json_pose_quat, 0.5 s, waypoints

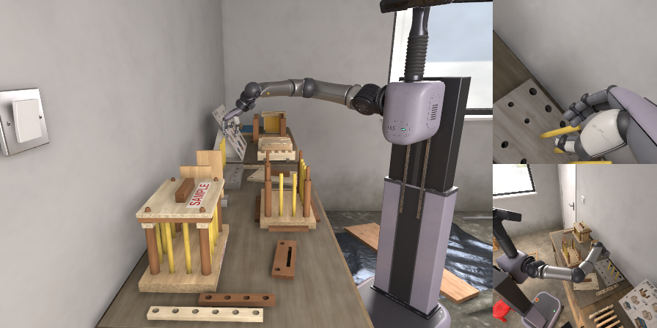R 502 -515 226, -1 1 -100, 77 -64 -2, 20, tips 12 23 105, 20 55 105, 5 55 106, -8 34 55. Base. Camera 1243 582 483, -57 -77 -28, -80 60 -2
{"arm": {"position": [0.502, -0.515, 0.226], "rotation": [0.006, -0.906, -0.423, 0.005], "gripper": 0.020, "thumb": [0.012, 0.023, 0.105], "index": [0.020, 0.055, 0.105], "middle": [0.005, 0.055, 0.106], "ring": [-0.008, 0.034, 0.055]}, "base": [0.000, 0.000, 0.000]}

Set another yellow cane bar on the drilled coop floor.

{"arm": {"position": [0.513, -0.583, 0.187], "rotation": [0.000, -0.906, -0.423, 0.003]}}
